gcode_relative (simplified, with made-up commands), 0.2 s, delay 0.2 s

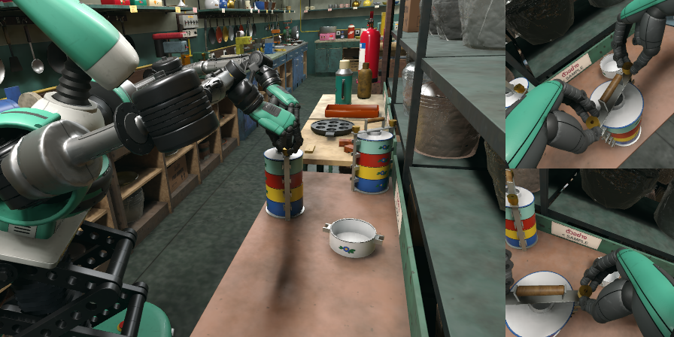R 604 25 210, 16 28 -95, 86 -51 -1, 12, tips 14 34 124, 24 61 125, 7 60 125, -10 40 60, -21 40 55. L 618 156 210, -21 -22 -95, -75 66 2, 12, tips 16 -34 124, 24 -61 125, 6 -61 125, -10 -40 59, -21 -40 54. Base. Camera 434 -803 507, 10 92 -38, 99 -13 -6

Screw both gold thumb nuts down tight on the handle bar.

T1 G91 G1 X-1.4 Y0.7 Z-0.4 A-0.1 B-0.1 C-10.5 S0.0
T1 M100 (thumb) 0.3 -2.1 2.0
T1 M100 (index) 0.8 1.1 0.0
T1 M100 (middle) 0.5 0.9 1.0
T1 M100 (ring) 0.1 1.0 -1.6
T1 M100 (little) 0.2 -0.2 -1.4
T2 G91 G1 X-0.1 Y-0.1 Z0.1 A-0.2 B0.1 C-1.9 S0.3
T2 M100 (thumb) -1.0 3.0 2.1
T2 M100 (index) 0.8 -1.0 0.1
T2 M100 (middle) 0.2 -2.1 1.1
T2 M100 (ring) 0.1 -0.6 -1.4
